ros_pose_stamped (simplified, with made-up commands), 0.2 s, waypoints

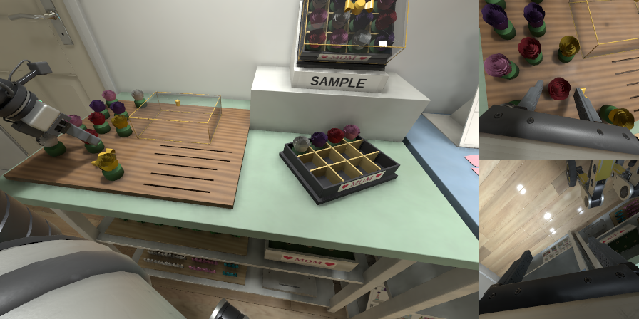R 221 -360 93, 0 0 -100, 0 100 0, 110. L 241 579 63, 50 1 -86, 2 -100 0, 60. Base. Head 32 42. Camera 110 44 344, 62 39 -68, 53 -85 0
right_pose: {position: {x: 0.2205, y: -0.3600, z: 0.0933}, orientation: {x: 0.000, y: -1.000, z: 0.000, w: 0.000}}
right_gripper: {position: 0.1100}
left_pose: {position: {x: 0.2412, y: 0.5789, z: 0.0626}, orientation: {x: -0.966, y: -0.009, z: -0.260, w: 0.002}}
left_gripper: {position: 0.0602}
base: {forward: 0.0000, left: 0.0000, turn_left: 0.000}
head: {pan: 0.561, tilt: 0.741}

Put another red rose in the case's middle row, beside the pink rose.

left_pose: {position: {x: 0.2412, y: 0.5789, z: 0.0627}, orientation: {x: -0.966, y: -0.010, z: -0.260, w: 0.003}}
left_gripper: {position: 0.0202}
